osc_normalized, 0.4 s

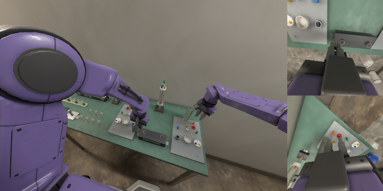R 585 -243 110, -1 0 -100, -71 -71 1, 23. L 414 117 111, 1 1 -100, -13 -99 -1, 11. Base. Camera 131 21 644, 71 19 -68, 25 -97 0

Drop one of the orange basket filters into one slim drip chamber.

[0.014, -0.006, -0.194, -0.008, -0.001, -0.018, 0.52, 0.001, -0.094, -0.056, 0.000, 0.000, 0.000, 0.80, 0.000, 0.000, 0.000]
